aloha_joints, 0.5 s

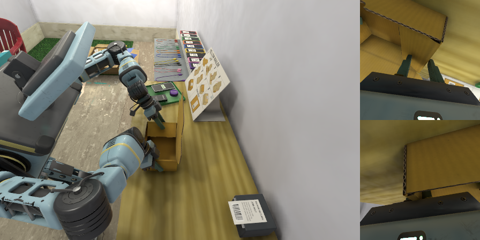R joints 142 24 -113 114 -113 73 -80, 544 -90 875, 52 -5 -85, 8 100 -1, 9. L joints 141 42 -105 118 -109 62 -97, 559 124 925, 53 -21 -82, 6 98 -21, 42. Torso joints 328. Base. Camera 533 -544 1582, 12 72 -68, 99 -9 7
[2.457, 0.725, -1.839, 2.052, -1.911, 1.078, -1.691, 0.38, 2.473, 0.425, -1.973, 1.992, -1.965, 1.274, -1.404, 0.08, 0.328, 0.000, 0.000, 0.000]

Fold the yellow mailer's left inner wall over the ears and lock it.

[2.485, 0.525, -1.985, 2.008, -1.999, 1.295, -1.678, 0.33, 2.466, 0.417, -1.983, 1.992, -1.992, 1.273, -1.386, 0.07, 0.328, 0.000, 0.000, 0.000]
